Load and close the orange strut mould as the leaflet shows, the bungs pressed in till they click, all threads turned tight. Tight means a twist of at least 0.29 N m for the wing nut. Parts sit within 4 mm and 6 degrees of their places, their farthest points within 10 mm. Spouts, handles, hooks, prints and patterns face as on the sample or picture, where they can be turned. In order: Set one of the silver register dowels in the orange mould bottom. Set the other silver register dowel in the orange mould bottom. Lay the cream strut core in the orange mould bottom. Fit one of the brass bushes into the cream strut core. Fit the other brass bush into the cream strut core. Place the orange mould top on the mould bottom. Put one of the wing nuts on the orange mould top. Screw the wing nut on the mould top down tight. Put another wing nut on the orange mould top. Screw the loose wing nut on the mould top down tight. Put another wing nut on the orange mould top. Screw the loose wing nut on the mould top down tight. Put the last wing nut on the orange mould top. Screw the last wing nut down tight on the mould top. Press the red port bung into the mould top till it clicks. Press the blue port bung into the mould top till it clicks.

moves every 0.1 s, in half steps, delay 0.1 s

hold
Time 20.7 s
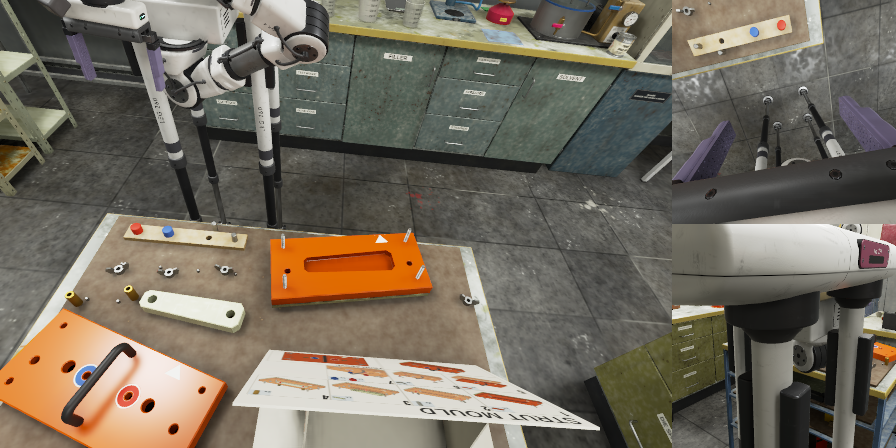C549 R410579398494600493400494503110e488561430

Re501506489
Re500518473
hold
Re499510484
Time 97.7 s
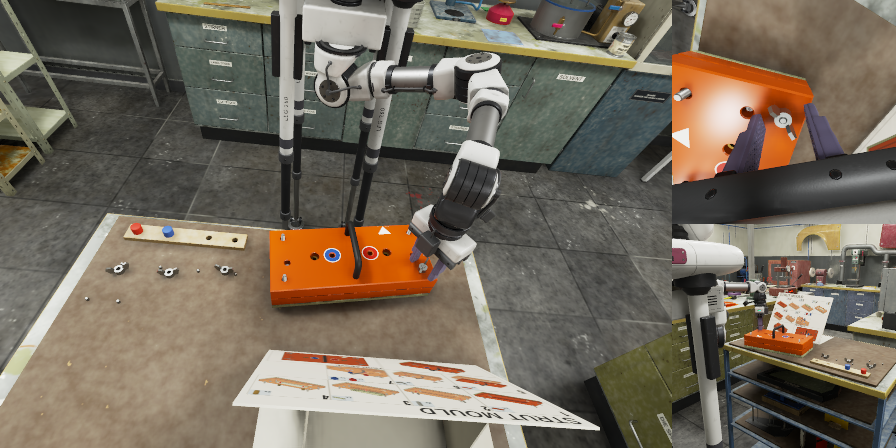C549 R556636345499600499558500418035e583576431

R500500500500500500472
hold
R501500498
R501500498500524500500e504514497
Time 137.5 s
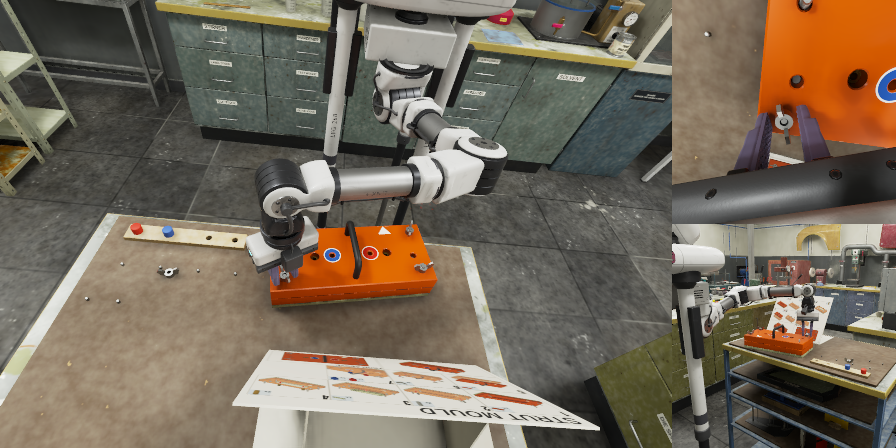C549 R487636335500600500587500550035e569587369

hold
R499498497
R495488478500496500500
R491478455500492500500
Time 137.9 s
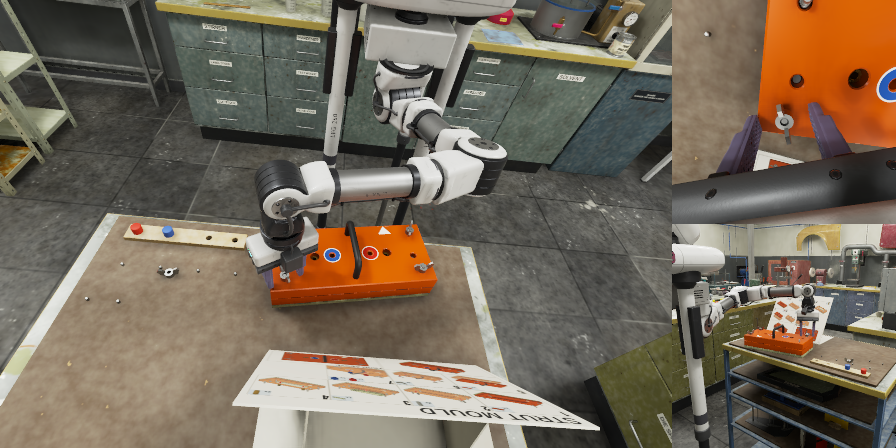C549 R487636335500600500587500550050e569587369

R486480451500490500500
R484492461500490500500
R478500476500490500500
R469500487500488500500
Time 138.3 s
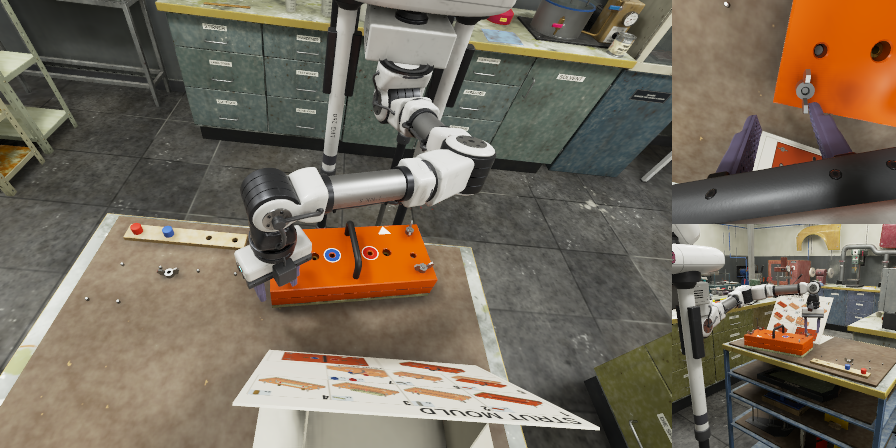C549 R484633326500600501583500556051e563586368

R465500498500488500500
R467500508498490499500
R473500527497490501500
R478500545499490502500
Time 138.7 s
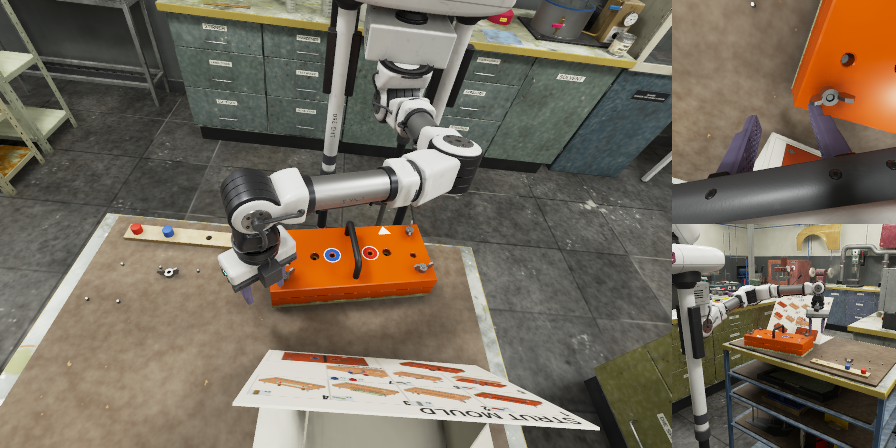C549 R478633326501600501579499562051e557586367

R489500548502488501500
R505500540500488500500
R524502523500488500500
R536502513500490500500
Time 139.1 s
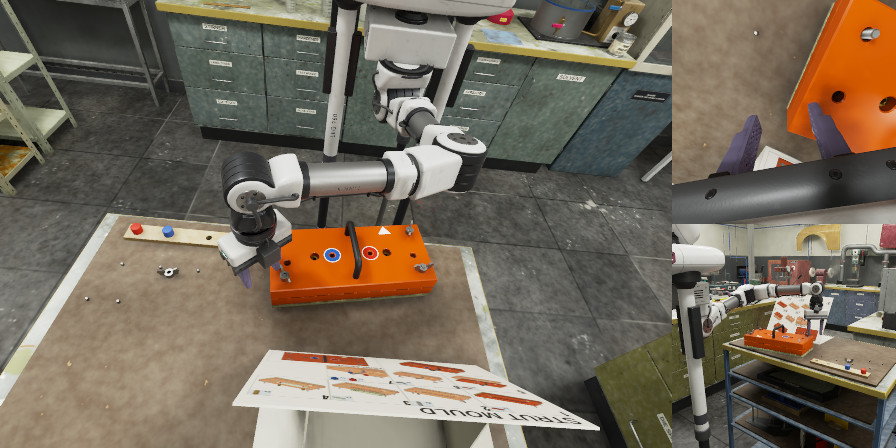C549 R477633334500600500573500568050e559585367

R539502502502490501500
R537500494502488501500
R536500473501488498500
R533500456501490498500
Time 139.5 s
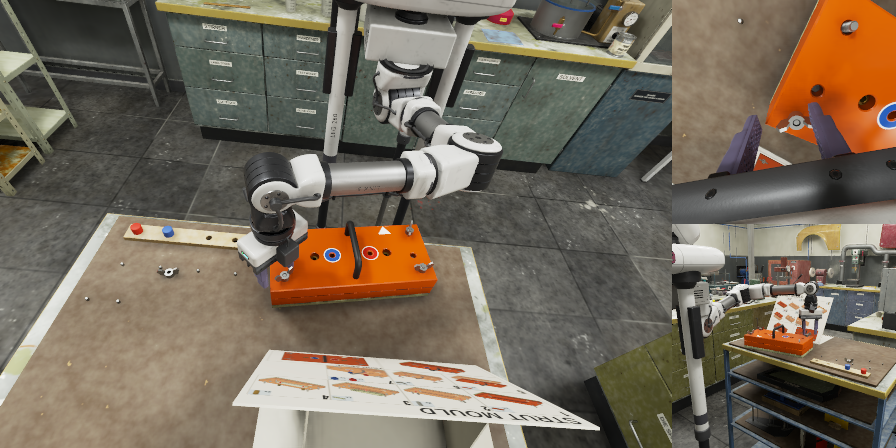C549 R484633334499600501568500573050e566585369

R522500451501490498500
R506502456500490500500
R484500470498490499500
R471500477498488499500
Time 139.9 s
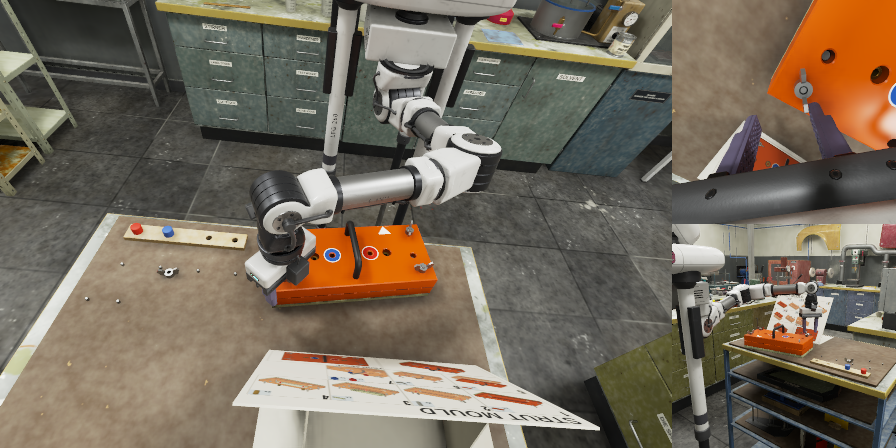C549 R487633326500600501563499578051e566585368

R466500488500488500500
R468500497499490502500
R466500519499490502500
R466500537498490499500
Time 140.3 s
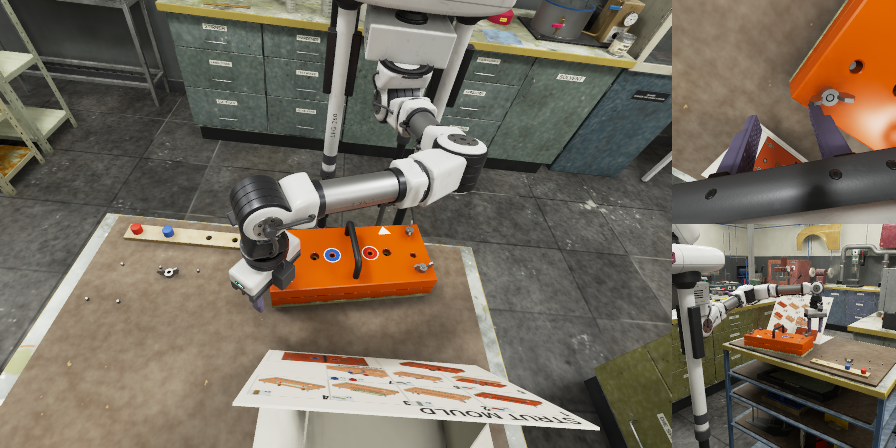C549 R481633324500600501557499582051e559585367

R474500543500490500500
R492500538500488500500
R517500529500488500500
R530500524500488500500
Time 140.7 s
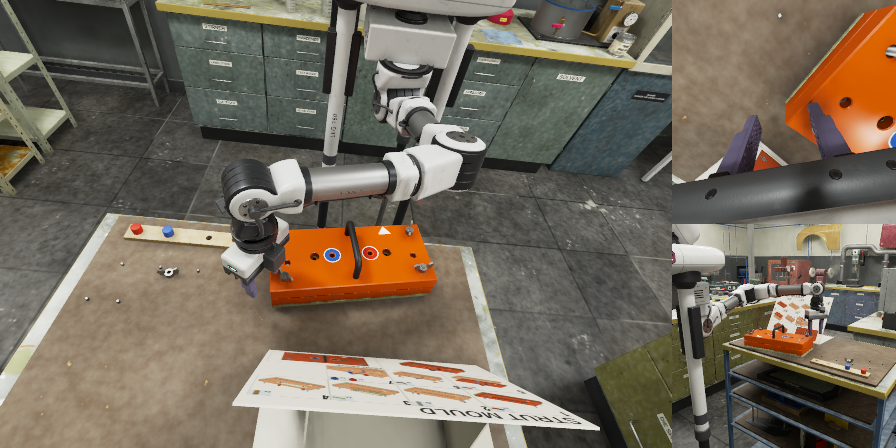C549 R477633331500600500550500587050e558584368

R535500515502490501500
R536500504502490501500
R542500483502490501500
R544502466501488498500
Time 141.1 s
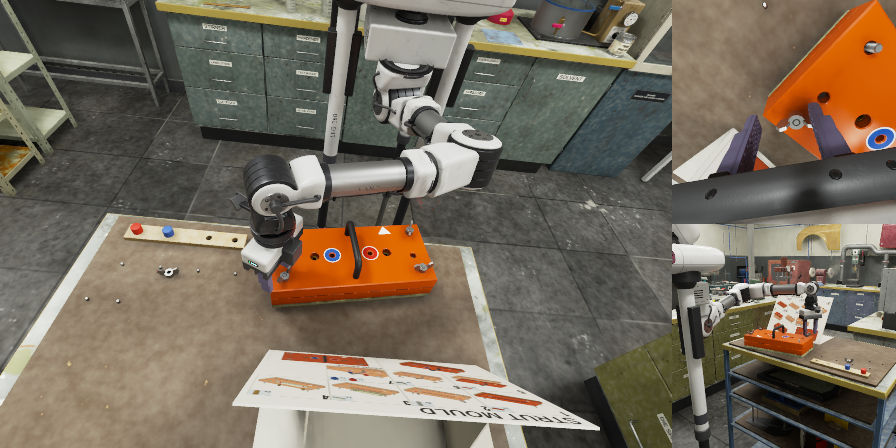C549 R484633334499600500544500590050e566584369

R537502458501488498500
R517502462500490500500
R496500467500490500500
R481500471498490499500
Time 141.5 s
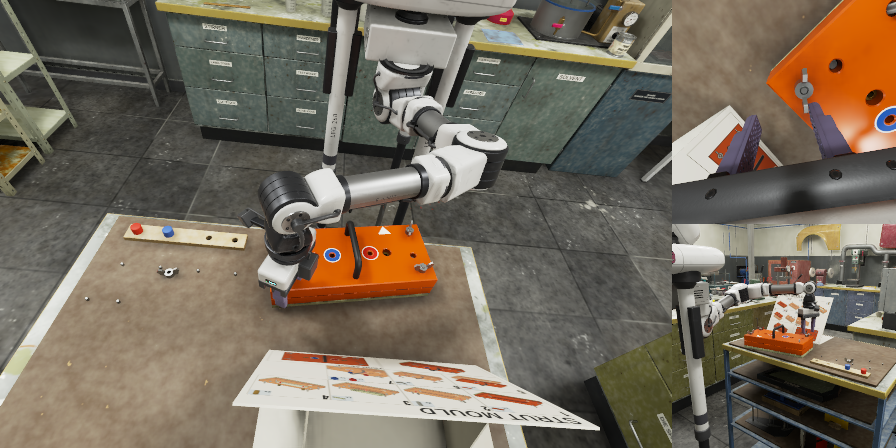C549 R490634326499600501537499593051e568584369

R471500477498490499500
R468500488498490499500
R462500510500488500500
R458500526500488500500
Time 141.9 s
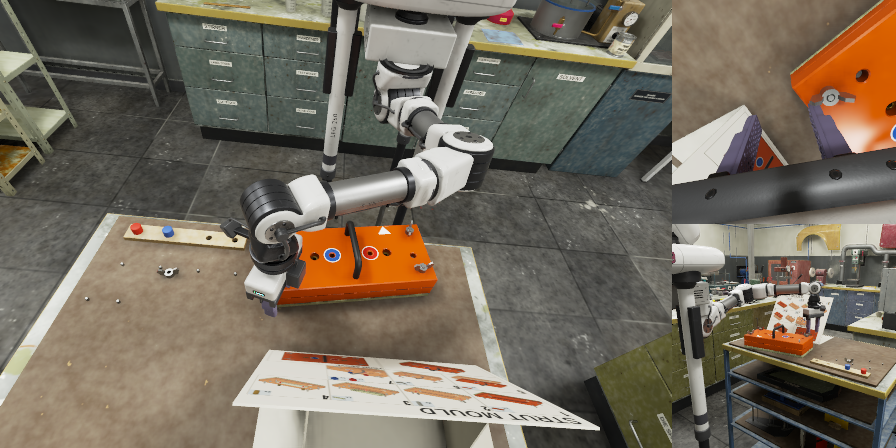C549 R485634323500600501530499595051e562584368

R465500534499490502500
R480500535499490502500
R504500533500488500500
R521500530500488500500
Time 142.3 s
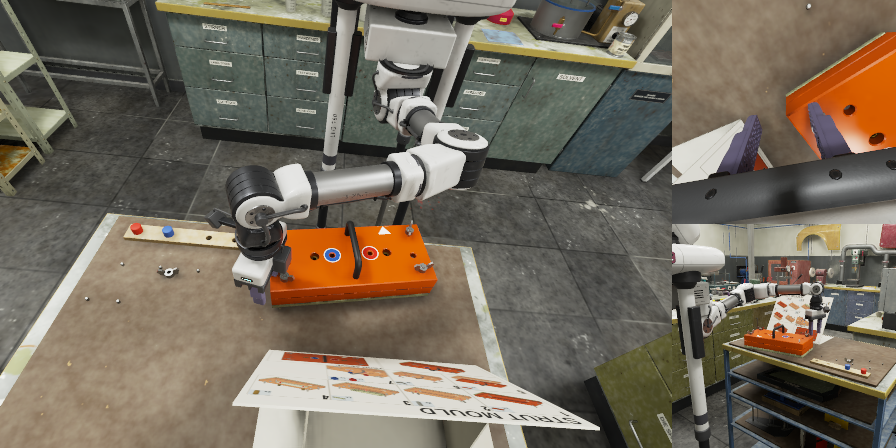C549 R479634329500600500522500597050e559583368

R530500524500490500500
R536500513502490501500
R546500494502488501500
R550502480503490499500
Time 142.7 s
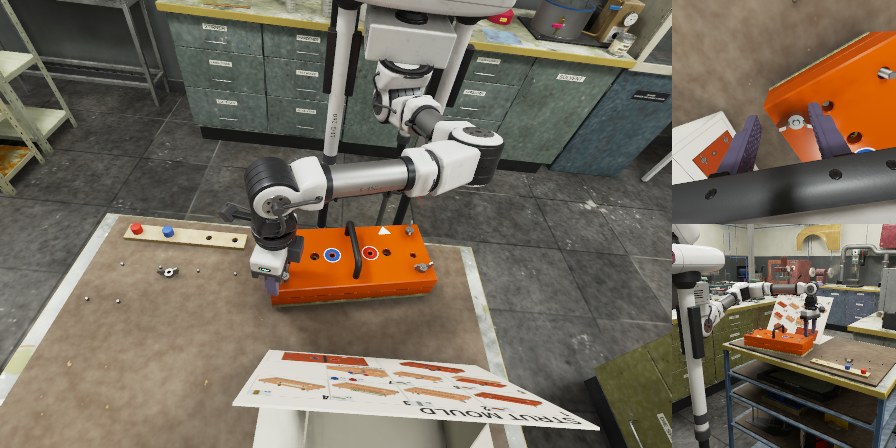C549 R485634333499600500515500599050e566582369

R524510501501494498500
R488516528
R475514532
hold
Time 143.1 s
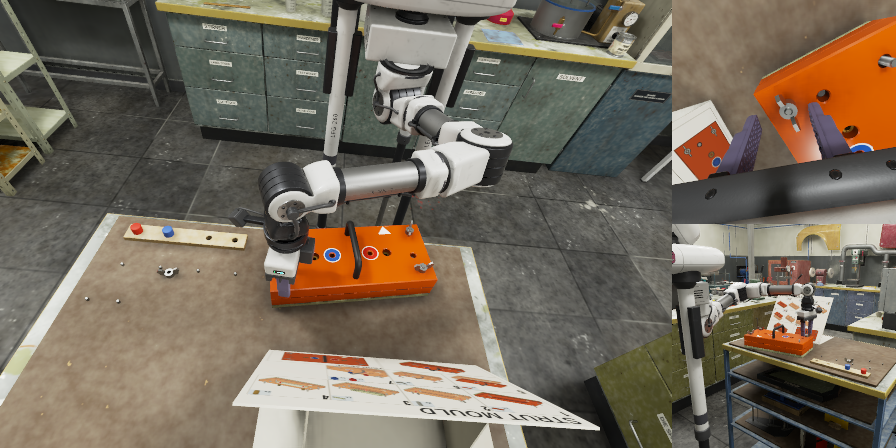C549 R487636334500600501511499599050e570583370

hold
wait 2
R498500499500500500460
R500500500500500500460
R500500500500500500460
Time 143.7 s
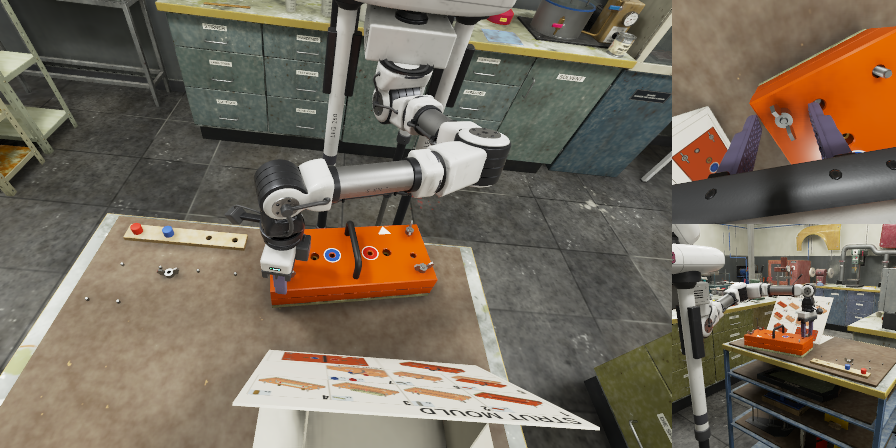C549 R487636335500600501511499599050e569583370

hold
R500500500500500500462
hold
hold
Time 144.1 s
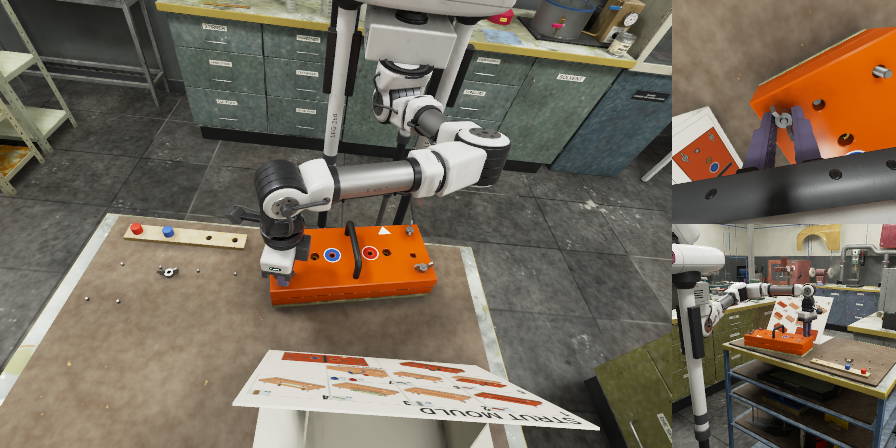C549 R487636335500600501511499599016e569583370

hold
R500500500500506500500
R500500500500536500500
R500500500500570500500
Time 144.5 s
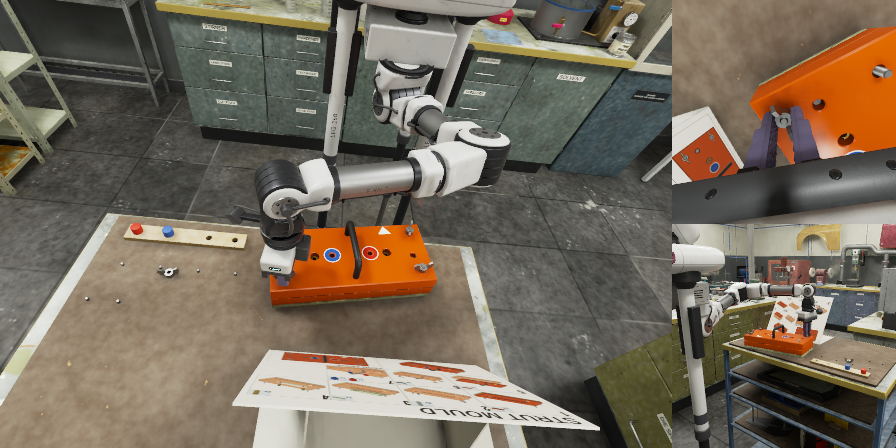C549 R487636335500600501512499599015e569583370

R500500500500592500500
R500500500502596501500
R500500500502596501500
R499500502502596501500
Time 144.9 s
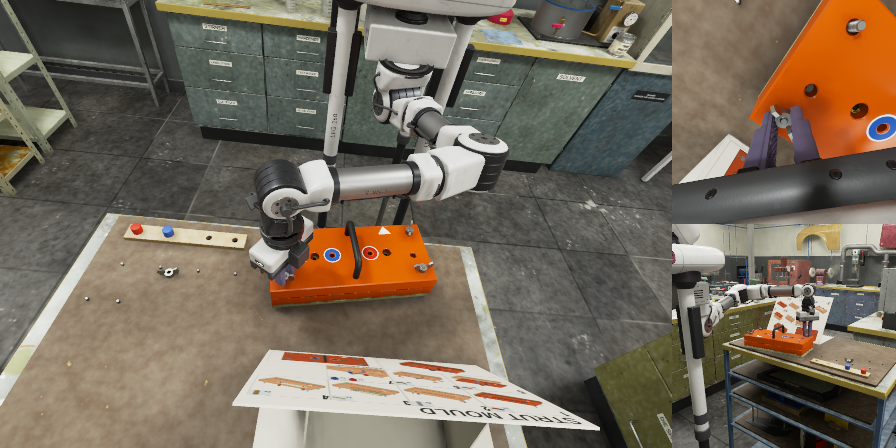C549 R487636335500600501563499578015e569586369

R499500502500596500500
R499500502500598500500
R499500502502598501500
R499500502502596501500
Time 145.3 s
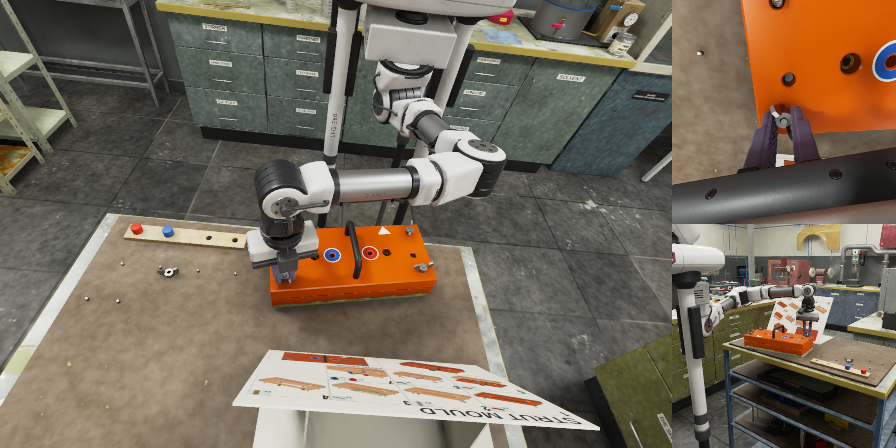C549 R487636335500600500597500523015e569588369

R500500500502596501500
R500500500500594500500
R498500499500580500500
R499500502500558500500
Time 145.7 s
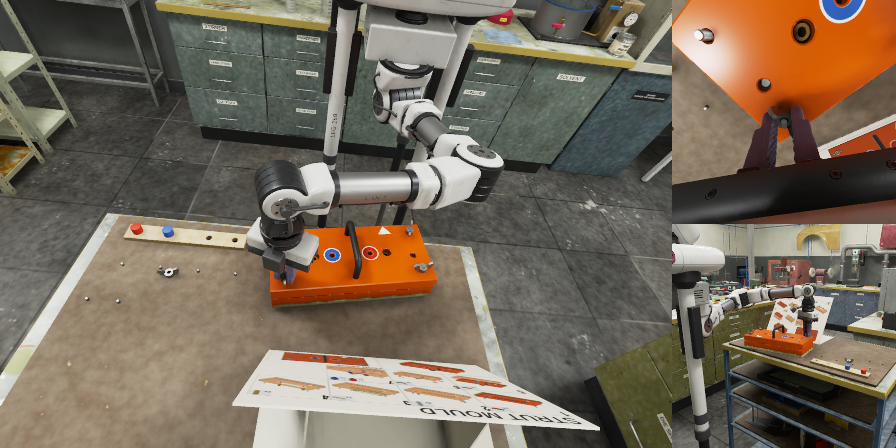C549 R487636335500600501592500460016e569591368

R499500502500534500500
hold
hold
hold
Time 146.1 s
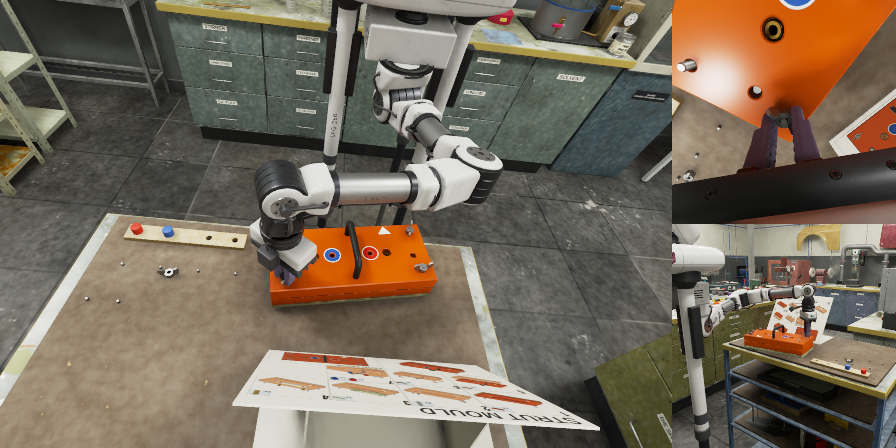C549 R487636335500600501579500439016e569592368

R499500502500506500522
hold
hold
hold
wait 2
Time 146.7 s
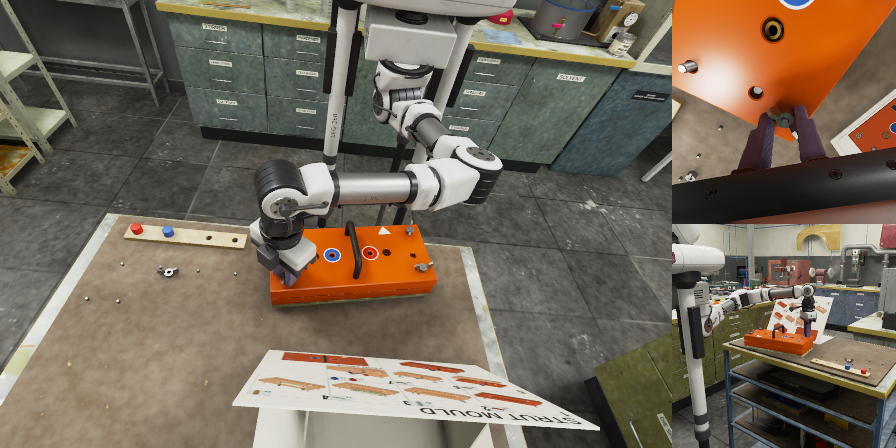C549 R487636335500600501578500437030e569592368

hold
hold
R501492498
R501478498
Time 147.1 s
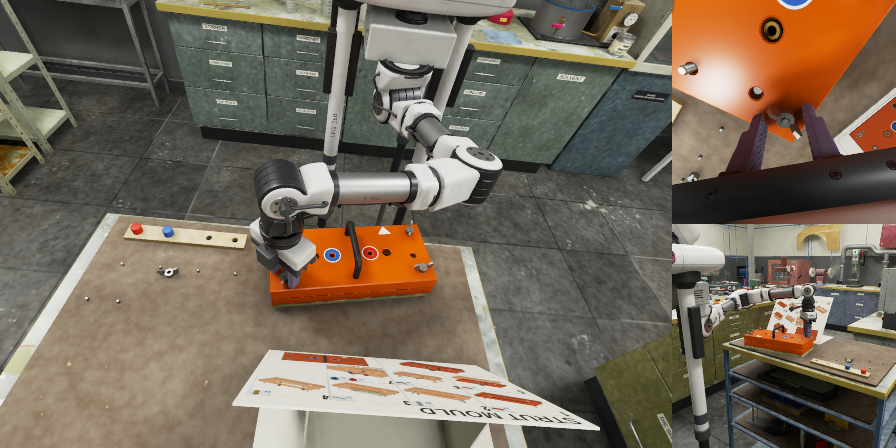C549 R487636335500600501577500436038e569592368

R496464500500494500500
R490456502500484500500
R473462505500468500500
R449476508500448500500
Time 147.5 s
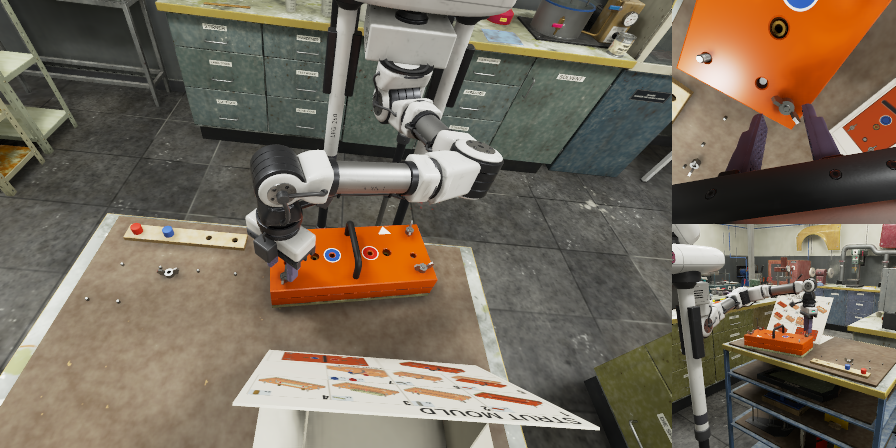C549 R486629335500600501582500442038e567589368

R422496513500428500503
R401510515500412500500
R392520515499402502500
R392526515499398502500
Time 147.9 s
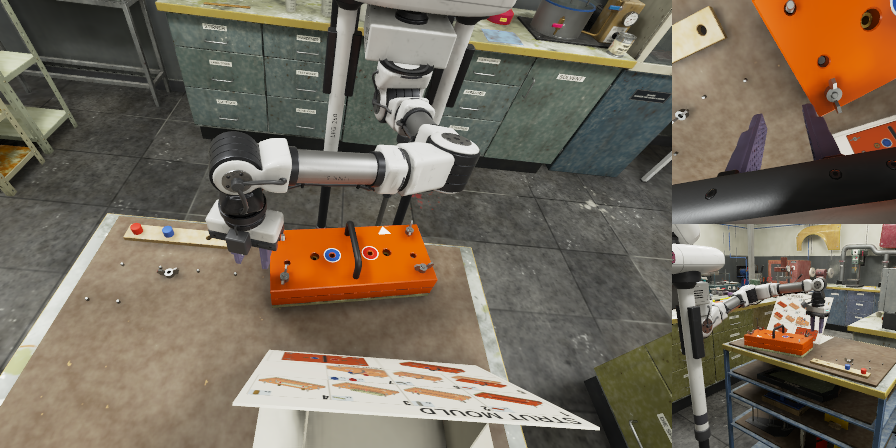C549 R469628338500600501600500490041e555585367

R394530516500398500500
R392532515500398500500
R392534515497398501500
R394538516497398501500
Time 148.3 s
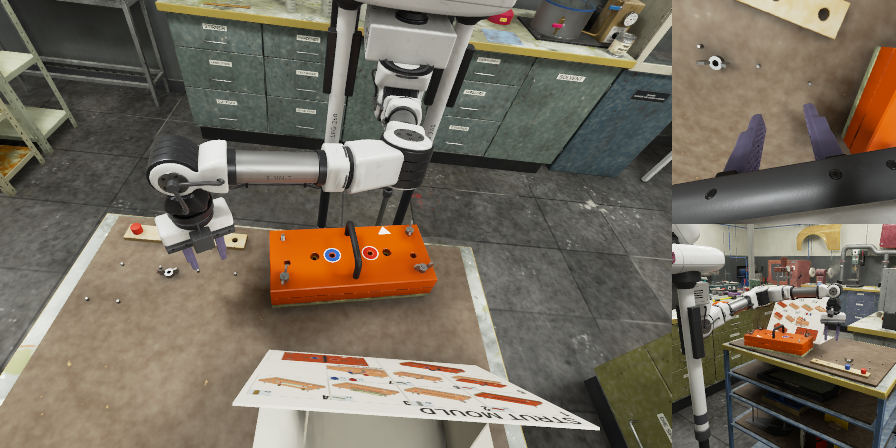C549 R448634341500600501582499557041e535585367

R403542516499404502500
R415544514500412500500
R437542509500430500500
R460536505499450502500
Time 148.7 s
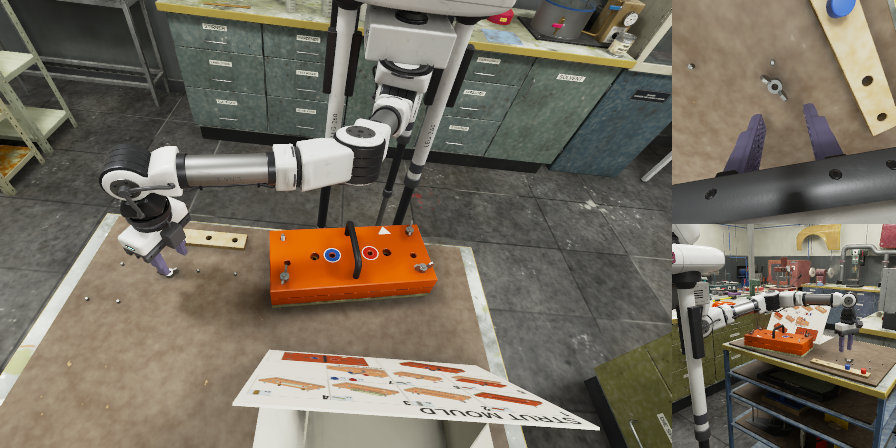C549 R429643344500600501532499595041e516589372

R481526502499470502500
R494512499500486500500
hold
R500500500
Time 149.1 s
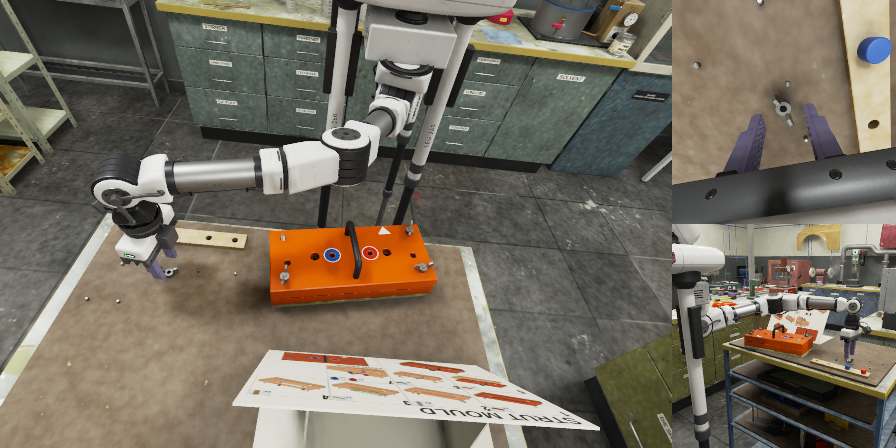C549 R425647344500600501513499599041e510591374

hold
hold
hold
R500514500
R500528500
